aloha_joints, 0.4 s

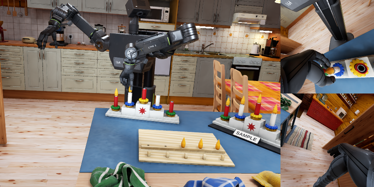R joints -14 128 26 114 101 -54 45, 494 -283 336, 0 0 -100, 100 0 0, 81, tips 13 -10 103, 18 89 104, 3 90 105, -11 90 102, -24 88 86. L joints 122 45 -126 123 118 -63 -71, 384 161 155, 26 28 -92, 63 68 38, 29, tips 13 -18 104, 20 -60 105, 5 -59 105, -8 -34 53, -18 -32 48. Torso joints 709. Base. Camera 1519 724 480, -88 -39 -26, -42 91 7
[2.131, 0.789, -2.205, 2.142, 2.053, -1.096, -1.238, 0.36, 0.013, -0.018, 0.104, 0.020, -0.060, 0.105, 0.005, -0.059, 0.105, -0.008, -0.034, 0.053, -0.018, -0.032, 0.048, -0.243, 2.232, 0.460, 1.996, 1.767, -0.936, 0.792, 1.00, 0.013, -0.010, 0.103, 0.018, 0.089, 0.104, 0.003, 0.090, 0.105, -0.011, 0.090, 0.102, -0.024, 0.088, 0.086, 0.709, 0.000, 0.000, 0.000]

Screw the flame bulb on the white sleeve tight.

[2.157, 0.884, -2.223, 2.220, 1.771, -0.959, -0.024, 0.36, 0.013, -0.019, 0.104, 0.020, -0.059, 0.105, 0.005, -0.060, 0.105, -0.008, -0.034, 0.055, -0.018, -0.032, 0.050, -0.243, 2.232, 0.460, 1.996, 1.767, -0.936, 0.792, 1.00, 0.013, -0.010, 0.103, 0.018, 0.089, 0.104, 0.003, 0.090, 0.105, -0.011, 0.090, 0.102, -0.024, 0.088, 0.086, 0.709, 0.000, 0.000, 0.000]
